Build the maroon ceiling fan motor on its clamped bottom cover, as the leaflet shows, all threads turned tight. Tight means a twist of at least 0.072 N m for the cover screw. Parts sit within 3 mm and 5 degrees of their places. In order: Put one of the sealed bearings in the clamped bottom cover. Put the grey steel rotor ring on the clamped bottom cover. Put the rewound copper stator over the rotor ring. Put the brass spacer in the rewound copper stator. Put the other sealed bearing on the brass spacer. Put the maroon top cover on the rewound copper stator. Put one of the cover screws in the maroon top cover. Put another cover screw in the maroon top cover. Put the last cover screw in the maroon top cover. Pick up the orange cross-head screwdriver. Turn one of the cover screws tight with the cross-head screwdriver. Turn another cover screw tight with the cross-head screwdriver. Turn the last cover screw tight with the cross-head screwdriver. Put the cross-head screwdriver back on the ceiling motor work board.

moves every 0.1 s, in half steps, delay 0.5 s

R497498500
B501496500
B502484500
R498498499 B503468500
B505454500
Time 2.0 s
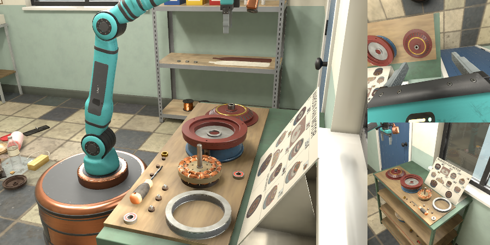C525 R540568617500600500521500598110

B506445500
B507441501
B507442501
B506448500
B505458500
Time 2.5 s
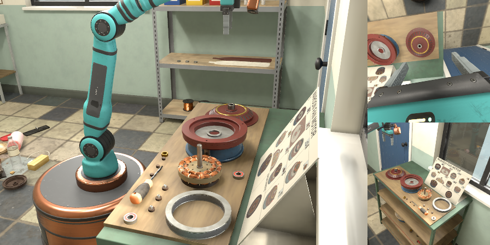C525 R539568609500600500521500598110

B503472500
B501488500
hold
hold
hold
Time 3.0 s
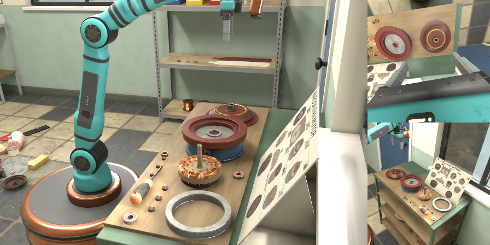C525 R536568579500600500521500598110

hold
hold
hold
R497478497500504500500
R498464487500510500492
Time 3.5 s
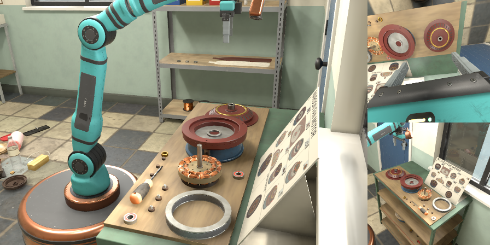C525 R536568575500600500521500598110

R498490456500522500500
R496536425500532500485
R496574401500540500500
R496586395500544500479
R497586394500544500500
R498586395498544499493
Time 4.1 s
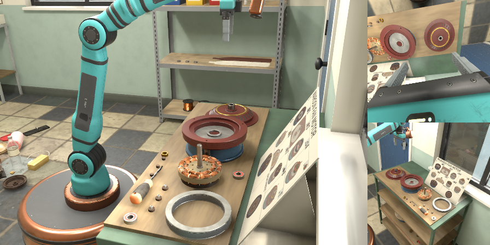C525 R536566574500600500523500597110

R498586395498542499500
R497588397497542500494
R496588395499542502500
R497588397499542502493
R498584395498542499500
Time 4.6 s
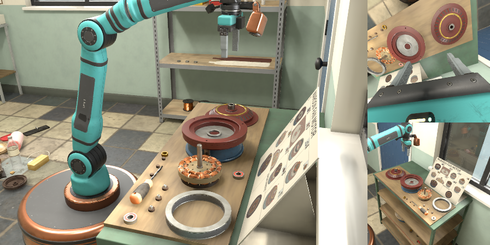C525 R536579555500600501550499587089

R498586395498542499494
R498584395498544499500
R496584395499544502494
R497582394497542500500
R497582394497542500493
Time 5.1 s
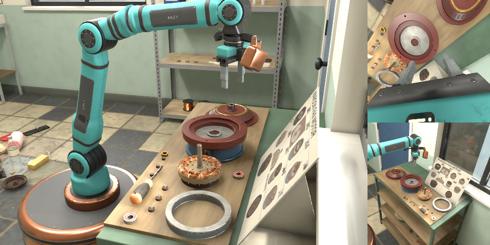C525 R536599532500600501575500566069

R498580392498542499500
R497578394500542500496
R497574402500538500500
R499568422499530502500
R498556453497518500500
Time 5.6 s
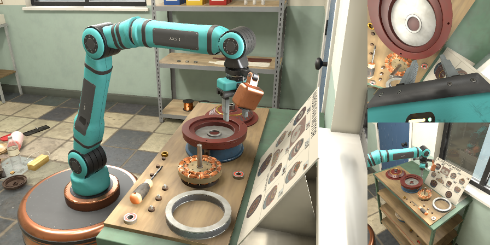C525 R535618508500600501593500538057

R499542480
R498522496498502499500
hold
R499500502
hold
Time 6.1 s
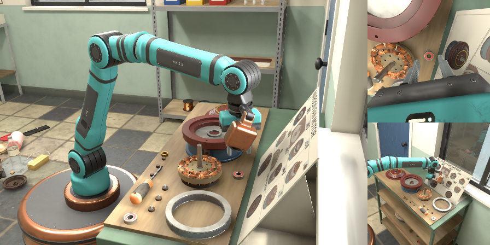C525 R535636485500600501600500509046

hold
hold
hold
R496494505
R496492505
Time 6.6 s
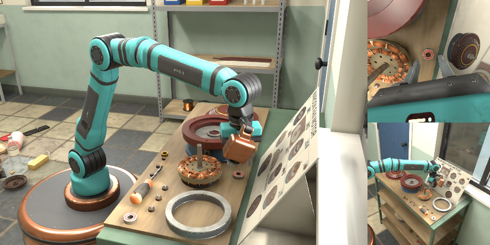C525 R535642482500600500600500505046

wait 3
R499510502
R499524504
R499538504
R499540504
R497534503
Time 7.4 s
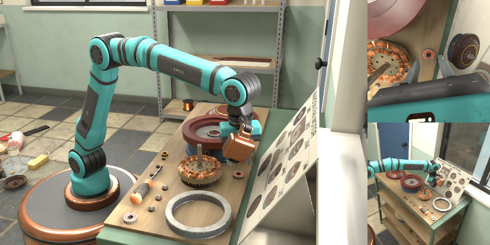C525 R535641483500600500600500505046

R499524502
hold
hold
hold
hold
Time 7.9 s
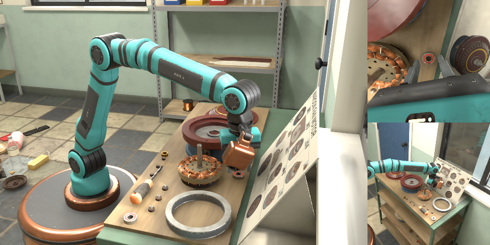C525 R535648483500600500600500505046

R497496503500500500460
R497498503500500500460
R497498503500500500462
hold
hold
hold
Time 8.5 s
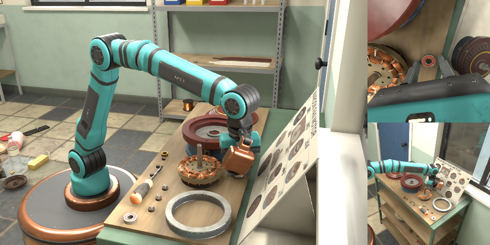C525 R535651483500600500600500505046

R499476504
R496450510
R492416522
R487394536
R483380547
R482382554
R477402573
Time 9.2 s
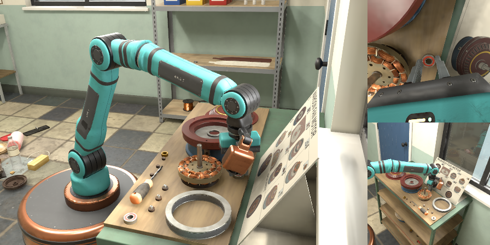C525 R535649483500600500600500505034

R470430593
R464468609
R459500618
R459518621
R460520619
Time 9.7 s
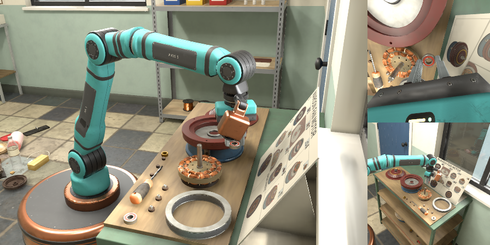C525 R532626492500600500600500505034

R466526600
R474536576
R486540544
R493534520
R498520506
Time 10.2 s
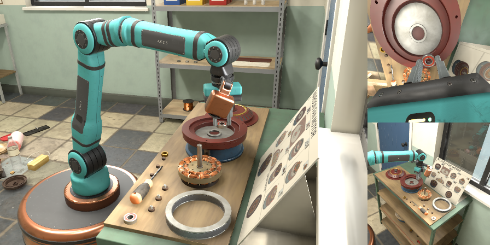C525 R524623515500600500600500505034

hold
hold
hold
R497504503
R497512503
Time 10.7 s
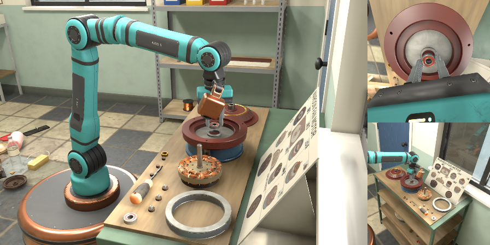C525 R520631528500600500600500506034

R497516503
R499514502
R499510502
R499508502
R499506502
R500506503
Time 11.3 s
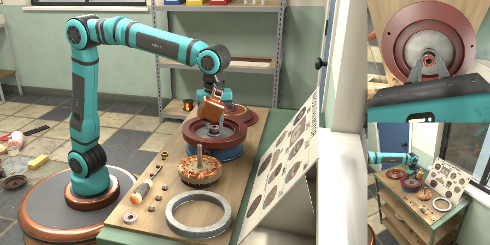C525 R520633528500600500600500505034

hold
hold
hold
R497494503500500500510
hold
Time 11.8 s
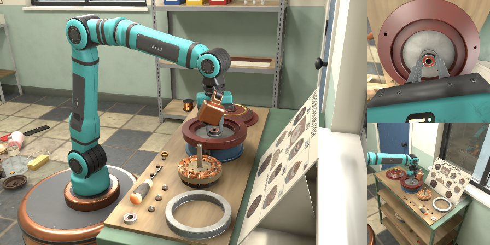C525 R520635528500600500600500506034

R499492502
hold
R499496502
hold
hold
hold
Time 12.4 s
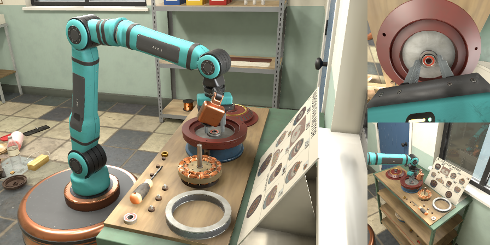C525 R520636528500600500600500505044

hold
R498474499
R498452490498502499500
R499444452498504499500
R500454412500506500497
R501472379
R502482367500506500500
R501496365
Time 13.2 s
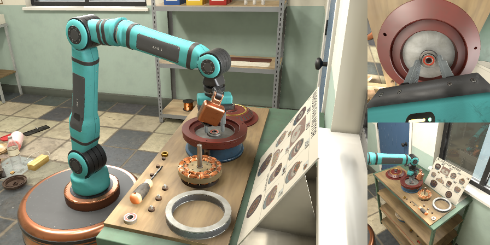C525 R520635528500600500600500506044

R499506367497506500497
R499518367499506502500
R501524368499506502500
R501528368500506500500
R501528368498506499497
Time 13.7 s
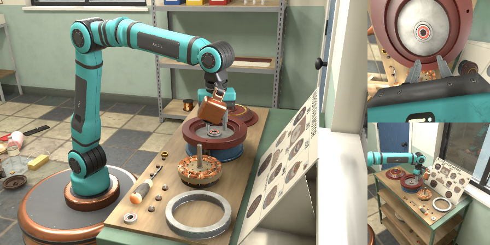C525 R521626509500600501600500502041

R501526368498506499500
R501522368
R501514368497506500500
R501508371
R502508382498506499500
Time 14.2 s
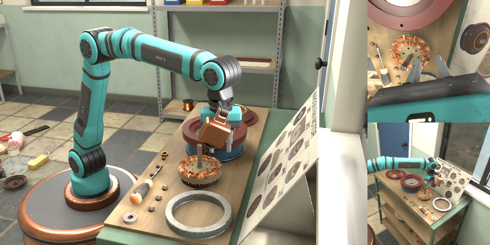C525 R521630479500600501600500498038

R500514402500504500497
R498522438
R498524472
R500518494
hold
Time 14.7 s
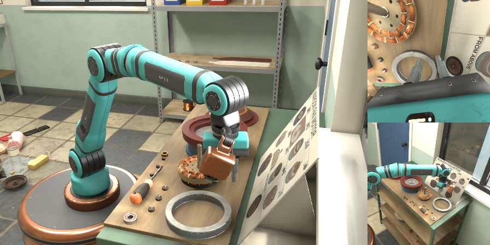C525 R522635450500600500600500494035

R500500503
hold
hold
R497514503
R497532503
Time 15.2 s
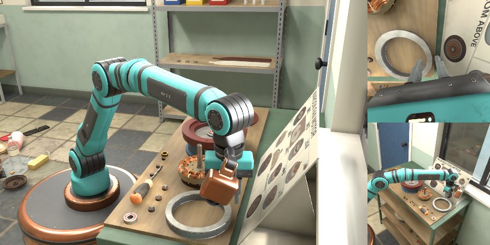C525 R522640436500600500600500492032

R497548503
R497550503
R499542502
R499532502
R500516503
hold
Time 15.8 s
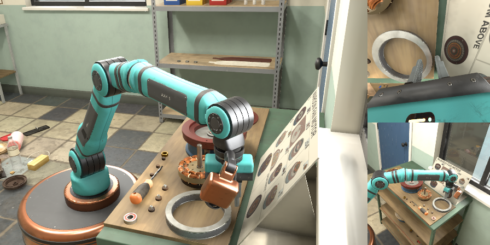C525 R522643436500600500600500492032

hold
hold
hold
R499496502500500500468
hold
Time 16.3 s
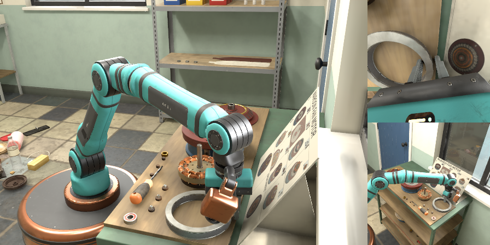C525 R522652436500600500600500492032

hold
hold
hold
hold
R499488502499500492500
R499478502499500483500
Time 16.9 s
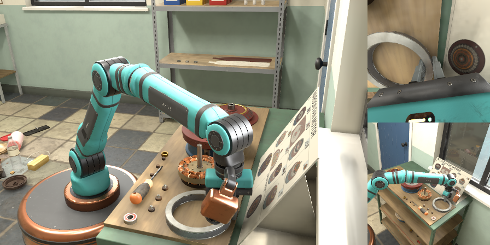C525 R522652436500600500600500492017

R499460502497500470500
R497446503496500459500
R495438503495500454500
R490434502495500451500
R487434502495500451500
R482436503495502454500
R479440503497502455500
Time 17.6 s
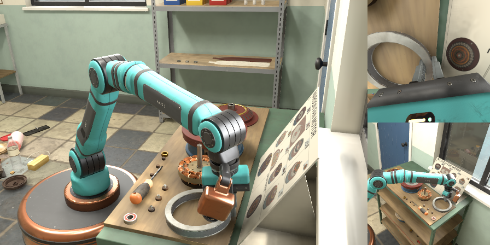C525 R522649436510600499599490492017

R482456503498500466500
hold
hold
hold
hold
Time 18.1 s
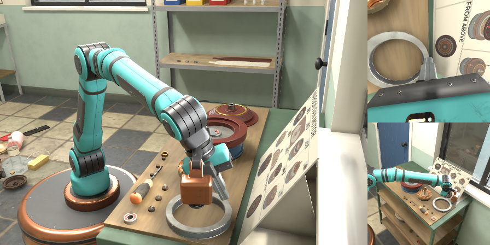C525 R520635437543590496590456492000

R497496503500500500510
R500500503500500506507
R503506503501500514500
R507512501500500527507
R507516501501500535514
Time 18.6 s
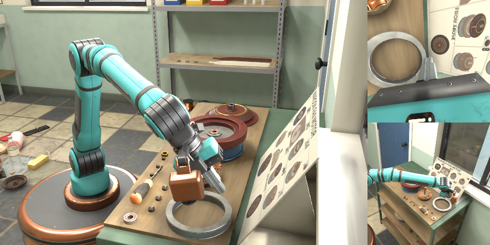C525 R518632437553584496584446493000

R510518501503500540500
R509518502503500542507
R510520501503500542500
R509518502503500542505
R509514502504500538500
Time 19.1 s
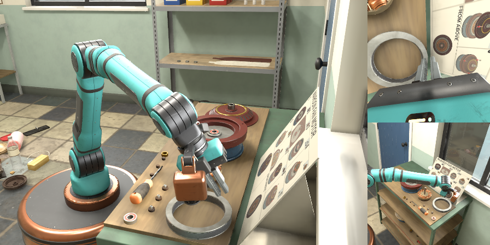C525 R519633437545589496589455493018

R506512502504500532500
R503508503502500523500
R502504501500500516500
R500500503501500508500
R500498503502500504503
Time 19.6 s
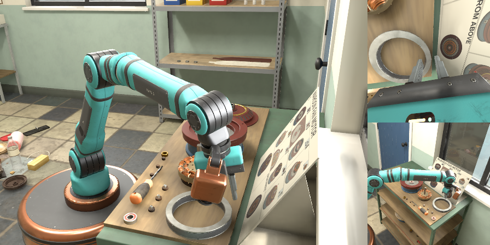C525 R521638436515599499599485492030

hold
R499496502500500500500
R499496502
hold
hold
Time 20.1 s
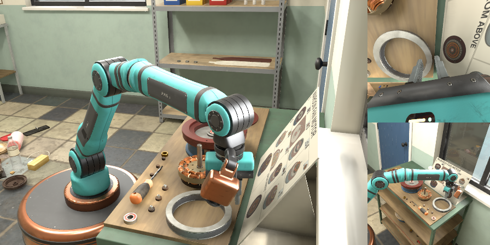C525 R522640436500600500600500492031

R497514503
R497532503
R497550503
R499552502
R499544502
R499530502
R497514503
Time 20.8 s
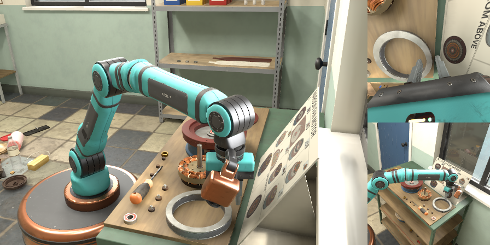C525 R522642436500600500600500492033

R497504503
hold
hold
R499496502500500500467
hold
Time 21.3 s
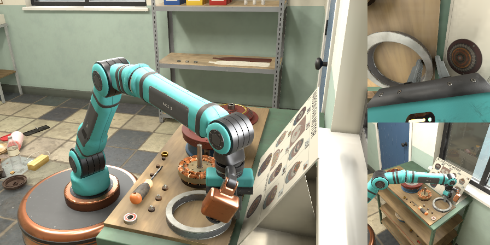C525 R522652436500600500600500492033

hold
hold
hold
hold
R499488502498500493500
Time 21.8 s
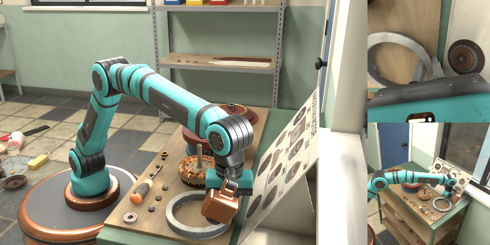C525 R522652436500600500600500492017

R500480503498500485500
R500462503497500473500
R499450502497500463500
R496442502497500458500
R493438502495500454500
R490438502495500454500
R487442502496500456500
R486450504496500462500
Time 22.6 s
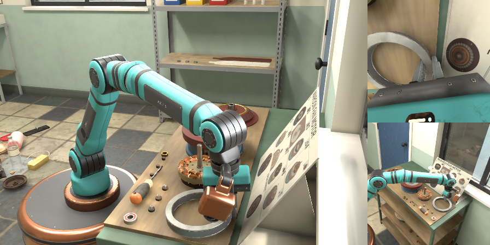C525 R522649436509600499599491492017

R487460502496500468500
R489470504497500476500
R493480502499500483500
R496488502
hold
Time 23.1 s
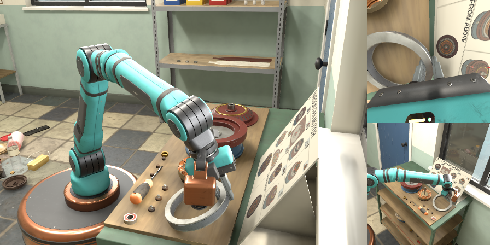C525 R521637436539592497592461492017

hold
R495484503499500489500
R489474504499500480500
R479458506498500466500
R472450505496500459500
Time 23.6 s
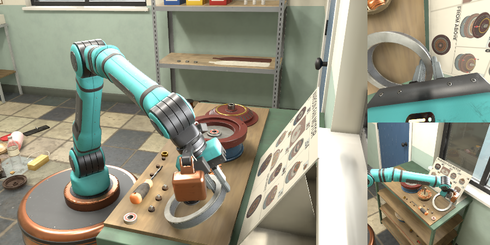C525 R519633436550587496586450493017

R464446505497500455500
R459448504495502454500
R454452505495502454500
R452454506497500455500
R452450506497500458500
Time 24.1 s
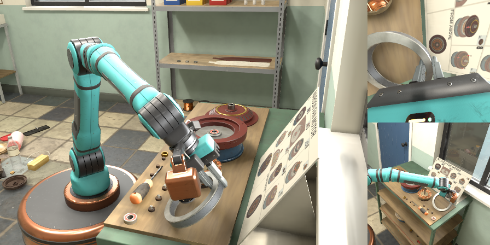C525 R517629437560580495580440494017

R457442510499500465500
R474428533498500477500
R492414562
R509412584
R514416597499500502500
